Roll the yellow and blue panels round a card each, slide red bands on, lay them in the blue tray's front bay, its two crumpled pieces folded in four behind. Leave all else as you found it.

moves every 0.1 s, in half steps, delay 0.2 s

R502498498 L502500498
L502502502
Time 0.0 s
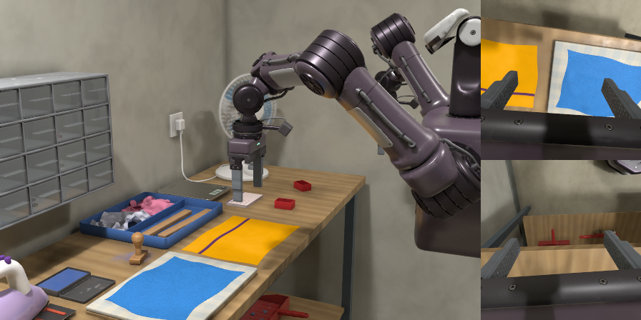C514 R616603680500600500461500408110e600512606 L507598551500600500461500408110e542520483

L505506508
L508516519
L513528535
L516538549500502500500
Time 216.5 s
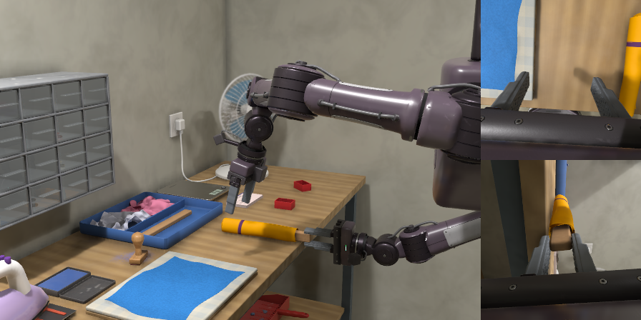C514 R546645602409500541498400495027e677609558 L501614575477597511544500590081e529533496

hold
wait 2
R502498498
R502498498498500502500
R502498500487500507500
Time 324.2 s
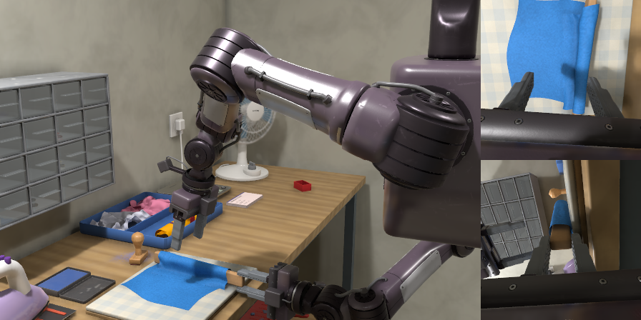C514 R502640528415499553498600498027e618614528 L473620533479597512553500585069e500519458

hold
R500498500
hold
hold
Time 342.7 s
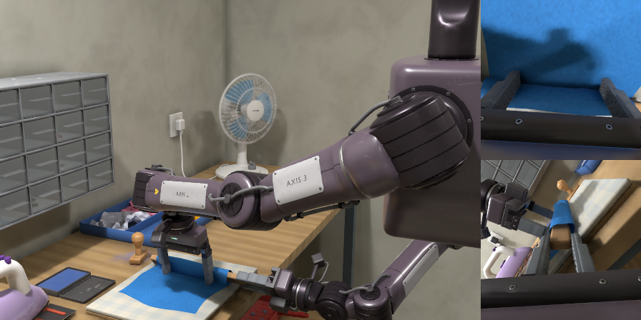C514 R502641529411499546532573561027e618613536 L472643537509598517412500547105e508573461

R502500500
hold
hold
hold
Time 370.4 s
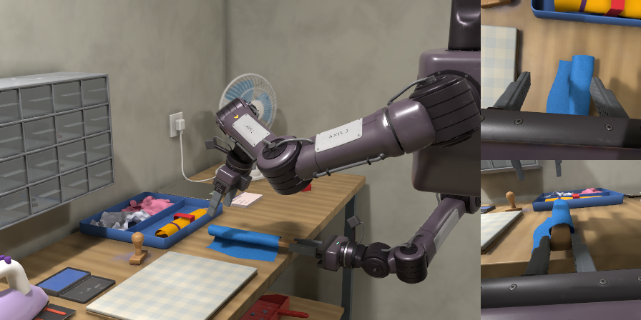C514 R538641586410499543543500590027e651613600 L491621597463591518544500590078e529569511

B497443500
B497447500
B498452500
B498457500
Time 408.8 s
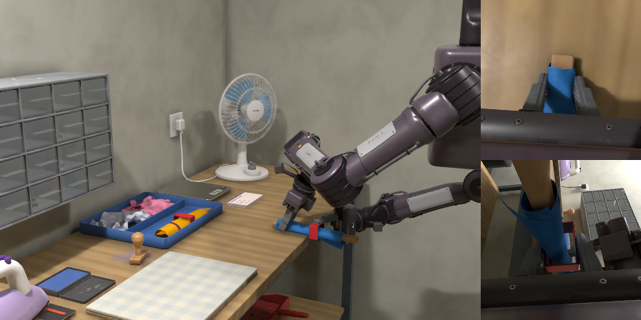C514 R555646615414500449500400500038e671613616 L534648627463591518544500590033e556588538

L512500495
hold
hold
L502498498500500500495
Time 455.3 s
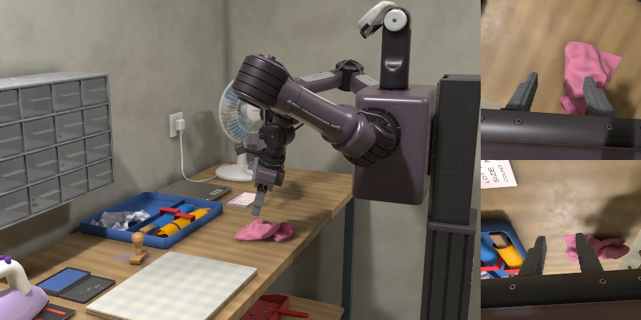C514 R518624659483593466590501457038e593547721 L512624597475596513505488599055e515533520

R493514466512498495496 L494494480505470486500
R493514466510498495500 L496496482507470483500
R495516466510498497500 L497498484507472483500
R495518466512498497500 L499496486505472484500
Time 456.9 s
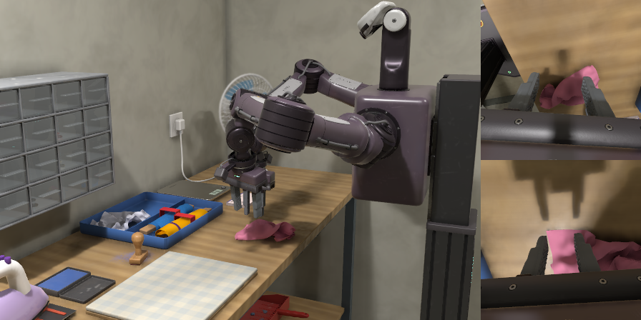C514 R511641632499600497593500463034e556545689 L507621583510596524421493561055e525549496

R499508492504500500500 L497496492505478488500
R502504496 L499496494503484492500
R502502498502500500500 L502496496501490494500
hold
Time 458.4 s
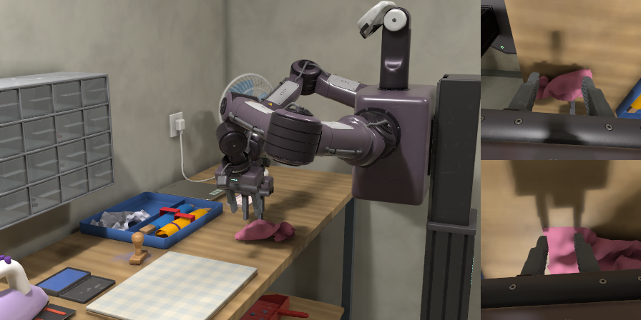C514 R511643630500600500593500463034e554545684 L506620581516594530411500545055e528553493

R502510502
R500510502
R500510500
R502510500
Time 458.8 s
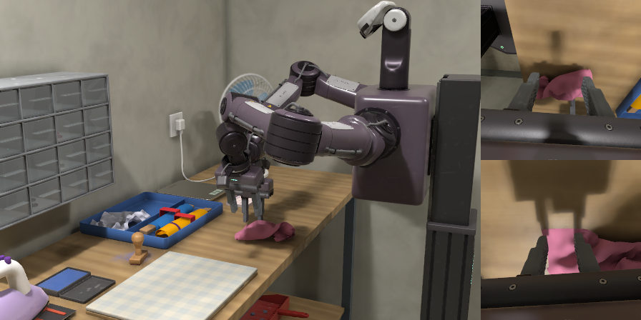C514 R511646630500600500593500463034e553546684 L506620581516594530411500545055e528553493

R502510500
R502510500
R502508502
R502504502
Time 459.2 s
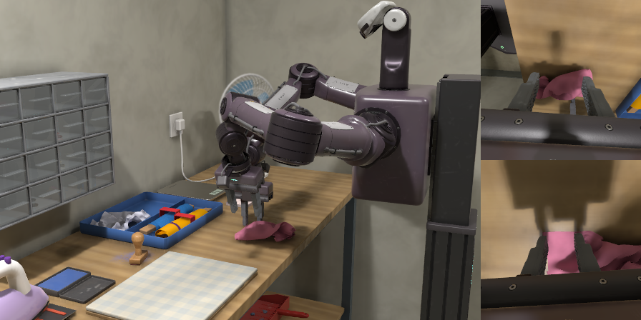C514 R511648630500600500593500463034e552548683 L506620581516594530411500545055e528553493

R502500502500500500497
hold
hold
R502498500500500500508
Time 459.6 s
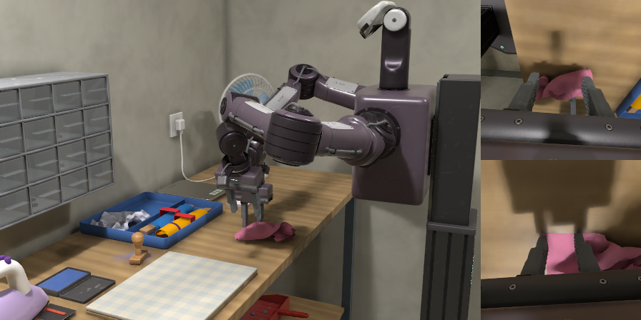C514 R510649630500600500593500463034e552548683 L506620581516594530411500545055e528553493

hold
hold
hold
R504500502
R504502502
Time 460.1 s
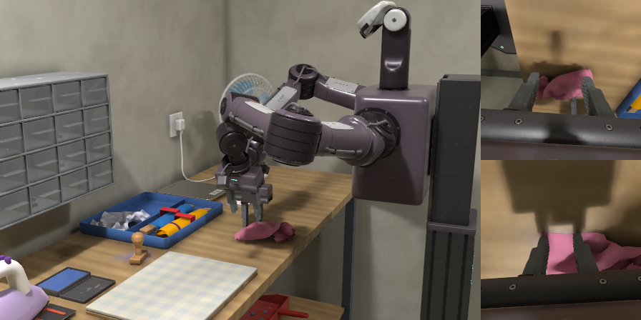C514 R510649630500600501593500463032e552548683 L506620581516594530411500545055e528553493

R502502500
R502502500
hold
R502504502500500500492
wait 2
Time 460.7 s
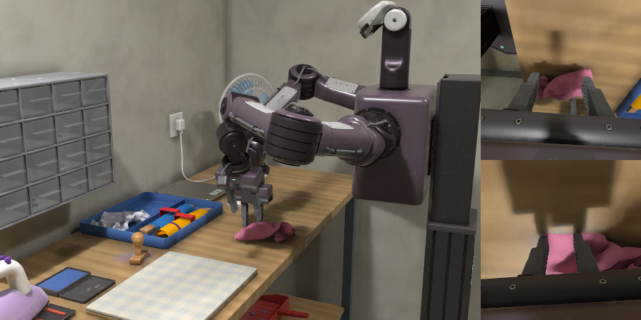C514 R510649630500600501593500463032e552548683 L506620581516594530411500545055e528553493

R502502502500500500492
R504502502500500500492
R504502502500500500492
R504502500500500500493
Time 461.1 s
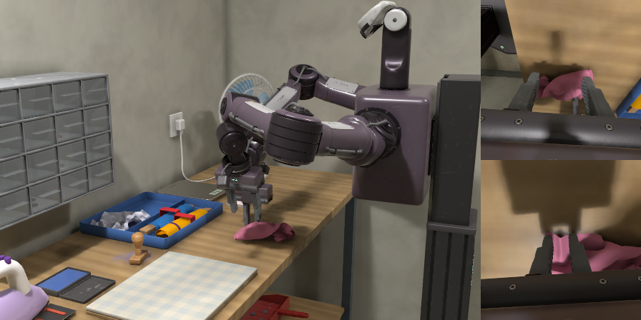C514 R510649630500600500593500463016e552548683 L506620581516594530411500545055e528553493

R502504500500500500495
R502504502500500500497
R502502502500500500497
hold
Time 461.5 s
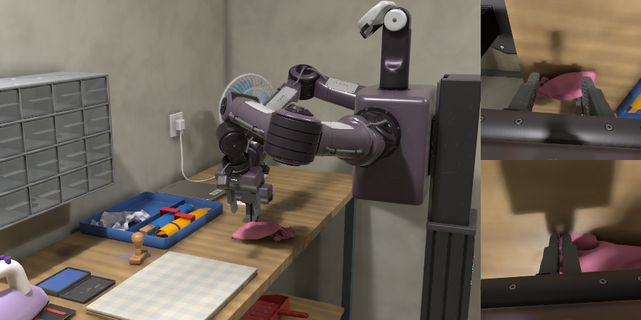C514 R510649630500600500593500463002e552548683 L506620581516594530411500545055e528553493

R502504502
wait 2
R502492500
R502482500498500502500
R500462498494500504500
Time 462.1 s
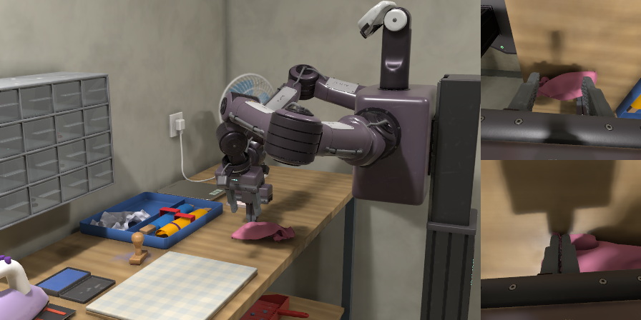C514 R510649630500600500593500463002e552548683 L506620581516594530411500545055e528553493

R498442496492500505500
R498424494492500505500
R496416494490500505500
R489416493489500507500e523464514
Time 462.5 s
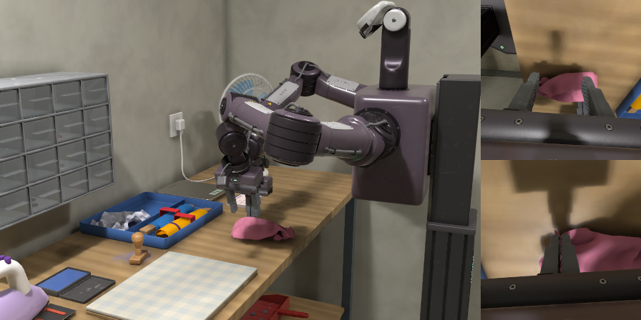C514 R510639629498600496593501463002e556543687 L506620581516594530411500545055e528553493

R481416490489502509500
R479416488489502511500
R477418488489500513500
R475418488489500513500
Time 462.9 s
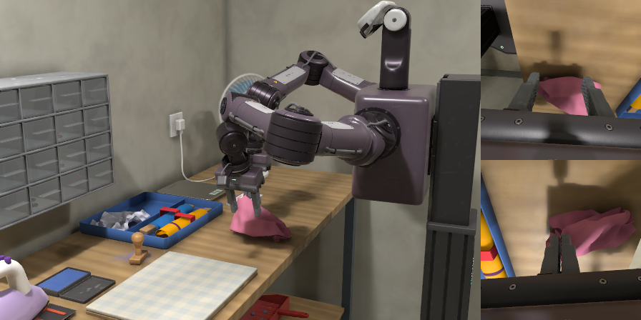C514 R506621627492599488593503463002e561536691 L506620581516594530411500545055e528553493

R475416488489502513500
R477418488489502511500e518474500
R475418486489502513500e516474497
R468420481487502517500e512482497
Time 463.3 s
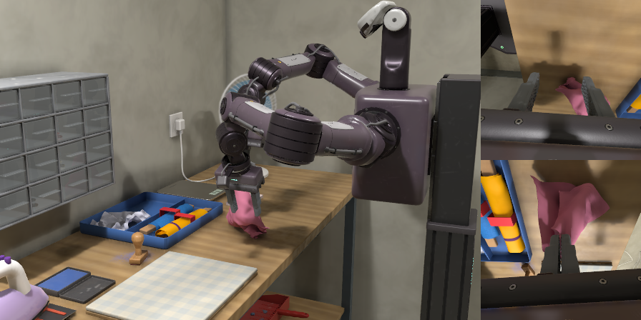C514 R500603624482596480592509461002e565530692 L506620581516594530411500545055e528553493

R462426477485504517500e506490499
R462434477485504517500e502494498
R468444481487504517500e502496498
R479460486491502513500
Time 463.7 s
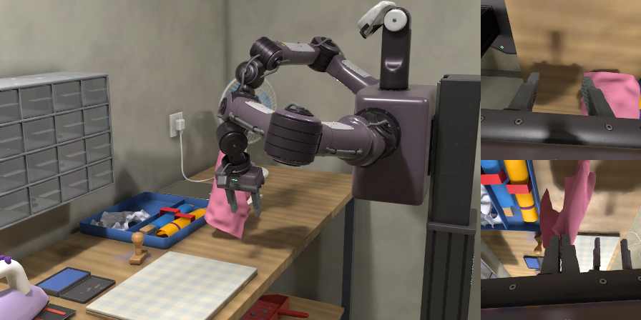C514 R492586620471591471590515458002e567527691 L506620581516594530411500545055e528553493

R487474493495502506500 L504498502
R496488496
R502496500
R504498502500500502500
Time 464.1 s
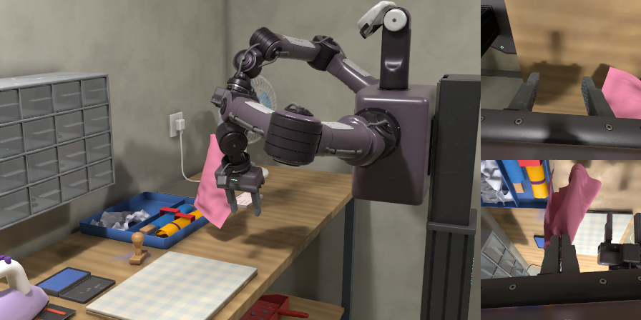C514 R488578617464587467588519456002e568526691 L506620581516594530411500545055e528553493

hold
hold
hold
hold
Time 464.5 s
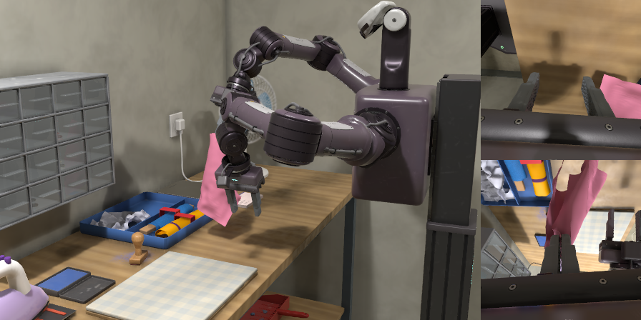C514 R488578617464587467588520456002e568526691 L506620581516594530411500545055e528553493

hold
hold
hold
hold
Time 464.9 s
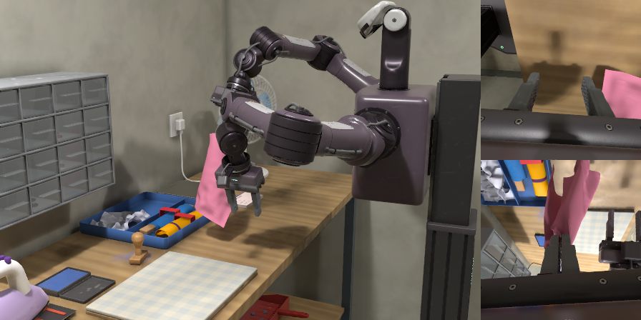C514 R488578617464587467588520456002e568526691 L506620581516594530411500545055e528553493

hold
hold
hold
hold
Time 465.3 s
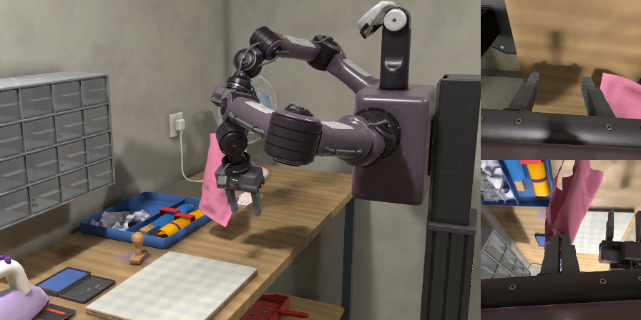C514 R488578617464587467588520456002e568526691 L506620581516594530411500545055e528553493

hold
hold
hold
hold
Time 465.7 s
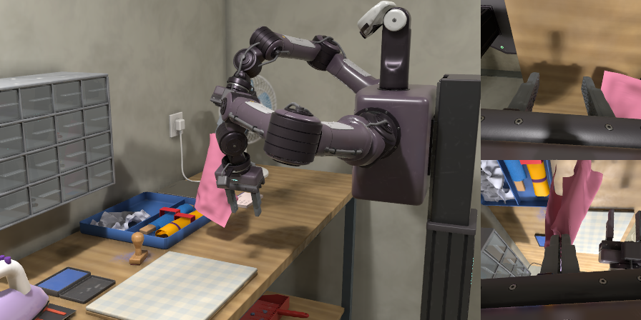C514 R488578617464587467588520456002e568526691 L506620581516594530411500545055e528553493

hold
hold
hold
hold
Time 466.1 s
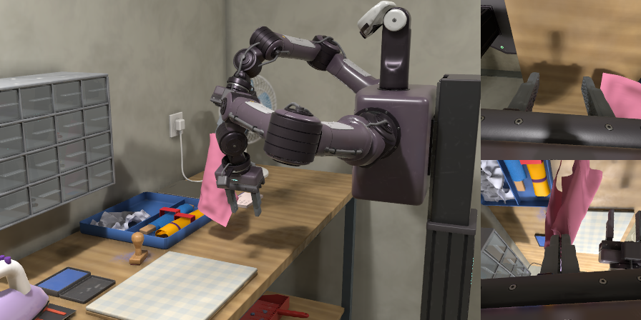C514 R488578617464587467588520456002e568526691 L506620581516594530411500545055e528553493

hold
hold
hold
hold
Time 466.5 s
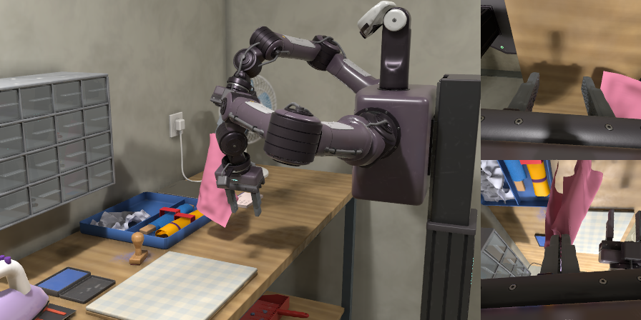C514 R488578617464587467588520456002e568526691 L506620581516594530411500545055e528553493

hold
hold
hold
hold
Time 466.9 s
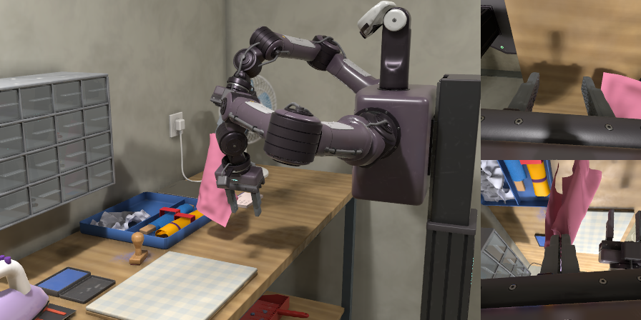C514 R488578617464587467588520456002e568526691 L506620581516594530411500545055e528553493

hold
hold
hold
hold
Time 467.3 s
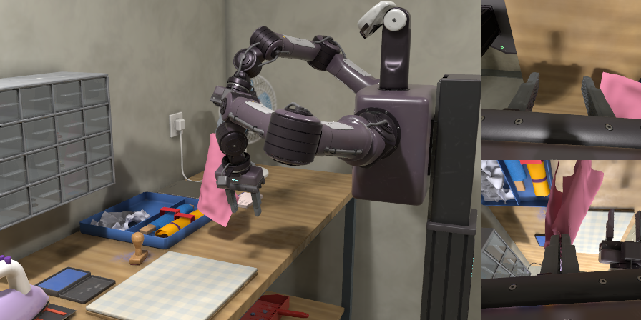C514 R488578617464587467588520456002e568526691 L506620581516594530411500545055e528553493

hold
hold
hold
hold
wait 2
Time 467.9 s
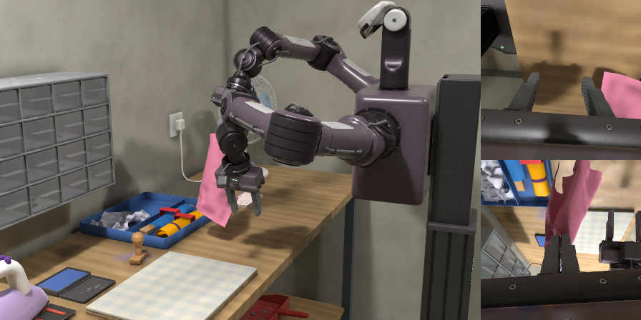C514 R488578617464587467588520456002e568526691 L506620581516594530411500545055e528553493

R505500510 L496496494502500500497
R506502522502500500500 L487494487504500500493
R509504539504502500500 L476492480504500498500
R513504553506502501500 L468492473506500498493
R513504561506502501500 L465490469508500497493
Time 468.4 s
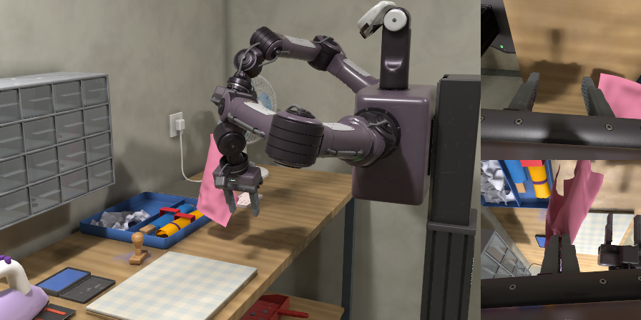C514 R488579620464587468588520456002e569527694 L504620579516593532411500545048e529554492

R513504563506502501500 L467490471506500498500
R513506563506502501500e526498524 L474492478504500498493
R513506563506500499500 L483494485504500498500
R515504561506502499500 L493496493
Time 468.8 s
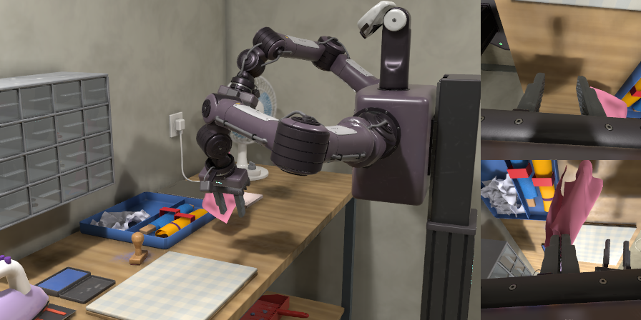C514 R490580633462588472587523455002e575527700 L496618573518591537411500545035e531557490

R515506559508502501500 L500498498
R515514553508500499500
R516524543506500498500
R518540523504500496500
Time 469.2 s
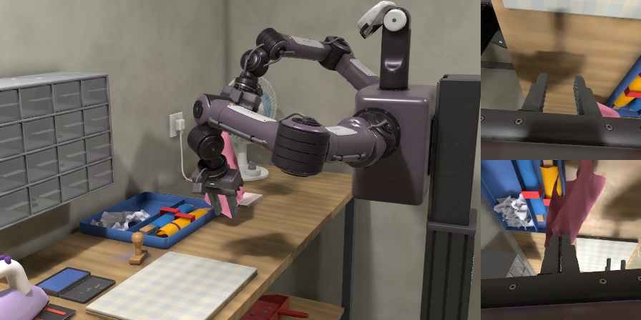C514 R493582646462590477586525456002e581528705 L494617571519590538411500545034e531557490

R518550504503500494500
R521552486501498494500
R524548474500498496500e490512501
R527542468500498496500
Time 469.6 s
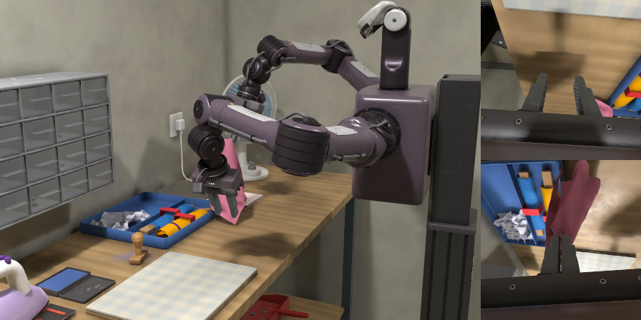C514 R496591650466592480587523457002e580532708 L494617571519591538411500545034e531557490

R529540465500498496500
R529540463500498496500
R527542464500498496500
R527542464498500496500
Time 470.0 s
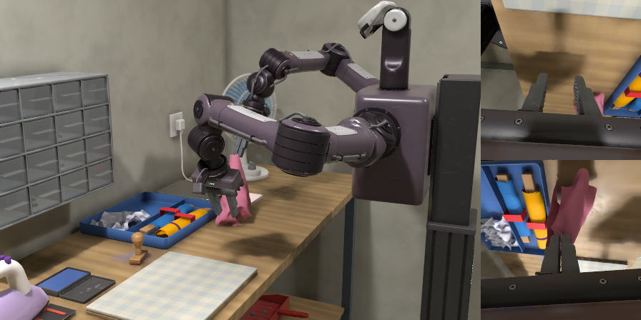C514 R501601642469593479589520458002e578534707 L494617571519591538411500545034e531557490

R527540464498500496500
R527540464500498496500
R527540466500498496500
R527540466500498496500e477510484
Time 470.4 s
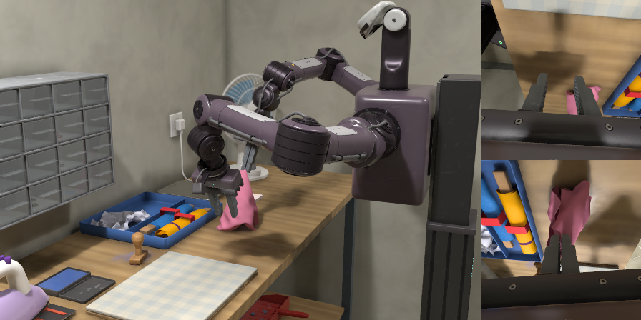C514 R507610634473594478590517459002e573538706 L494617571519591538411500545034e531557490

R527540464499498494500
R527540462
R527538462498498496500
R529536461498498494500
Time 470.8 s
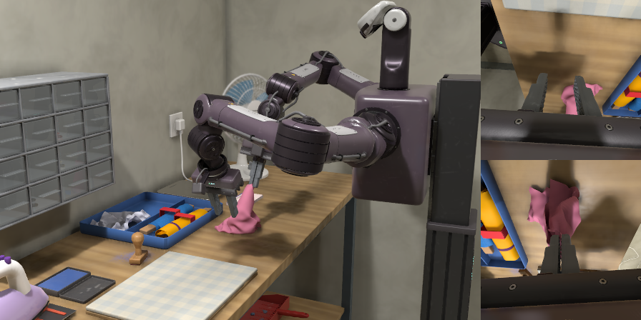C514 R512620626477595478591513460002e568540702 L494617571519591538411500545034e531557490

R529536459499498494500
R529536457500500496500
R529536457500500496500
R527536460499498494500e473512470
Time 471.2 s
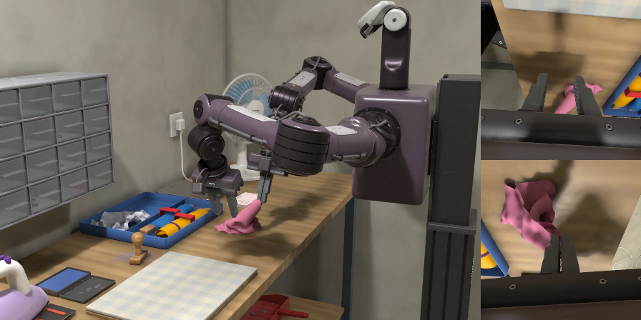C514 R518628617480595477592509461002e562544697 L494617571519591538411500545034e531557490

R527536460498498494500
R527534460498498496500
R529536459500498496500
R527536462502498496500
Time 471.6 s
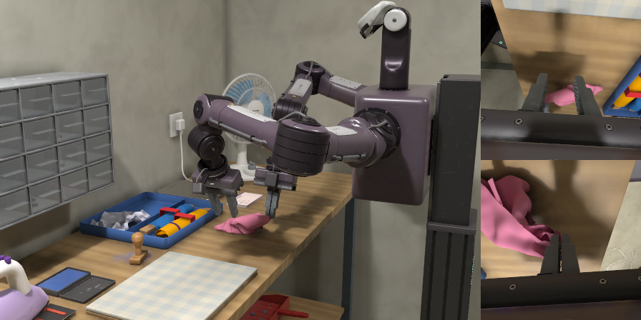C514 R523636608484596476592505462002e556548691 L494617571519591538411500545034e531557490

R525534466502500496500
R518526476
R513518487
R508508495
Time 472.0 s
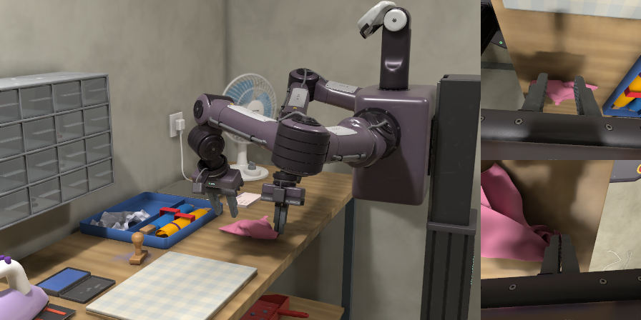C514 R529644599488596477593503463002e551553684 L494617571519591538411500545034e531557490

R504502500500498500500
R504498500
hold
hold
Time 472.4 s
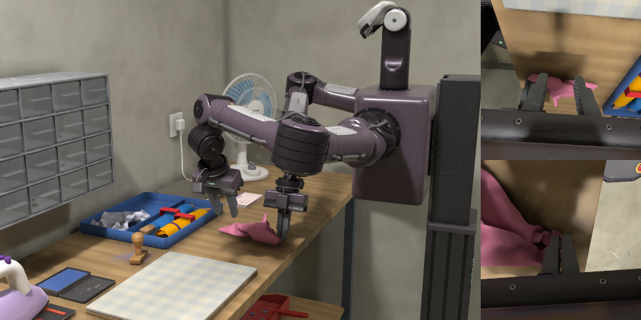C514 R530646598488596477593503463002e551554683 L494617571519591538411500545034e531557490

hold
hold
hold
hold
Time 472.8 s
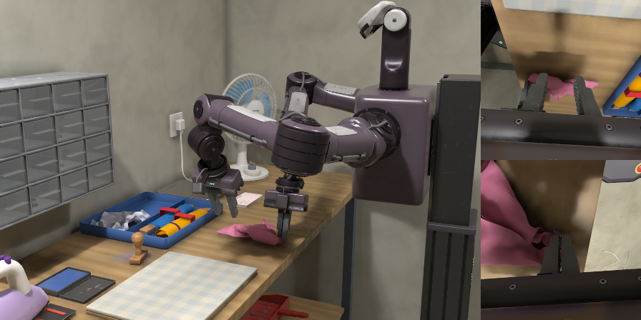C514 R530646598488597477593503463002e551554683 L494617571519591538411500545034e531557490

R502500502500500500531
hold
hold
hold
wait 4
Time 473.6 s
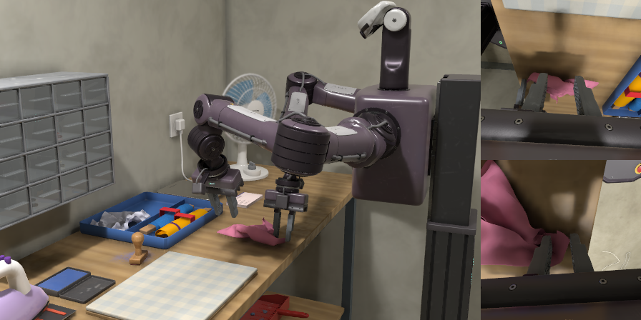C514 R530646598488596477593503463033e551554683 L494617571519591538411500545034e531557490

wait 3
R502490502502500500500 L506500503
R504478502502500498504 L510502505498500502500
R506462501504500498500 L519506510496500502500
R508452503506500498507 L525510514494500502503
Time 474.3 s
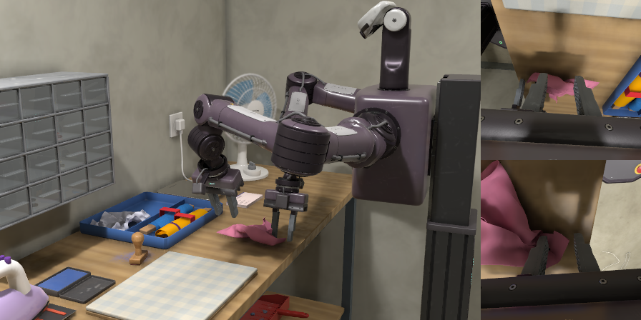C514 R530645598488597477593503463033e551552683 L495618572519591538411500545034e531557490

R507454511506502498500e508466495 L530512518494500502500
R504460524506502498500 L532512519494500504505
R499470538506502496500 L532512519494500504500
R494478549506502496504 L532514517492500503504
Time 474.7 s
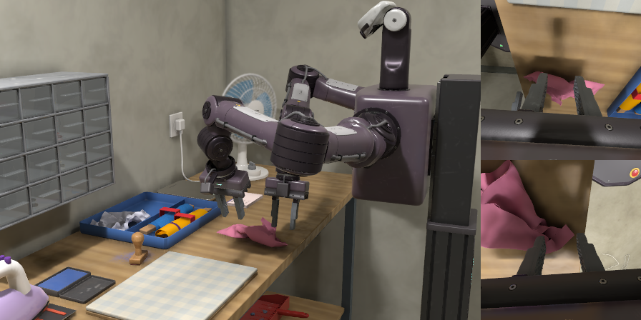C514 R531635600490598481593502463040e553546683 L500620575517592534411500545034e530557490

R493482555506502498500 L532514519492500503500
R495484555506502498503 L532514519494500502500
R495484555506502496500 L534514517494500504500
R495482555508504497500 L532514517494500504503e487482515
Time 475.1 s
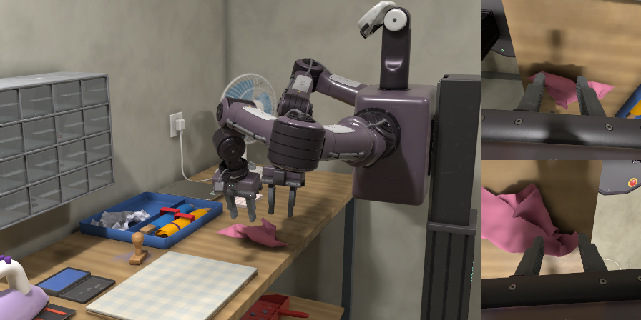C514 R529631611493599486592501461047e557543689 L506624579515595529411500545041e528555492

R494482553506504498500 L530512518494500502500
R494484551506502498503 L525510516494500502500
R495488539504502498500 L519508510
R498492526504502498500 L513502507498500502500
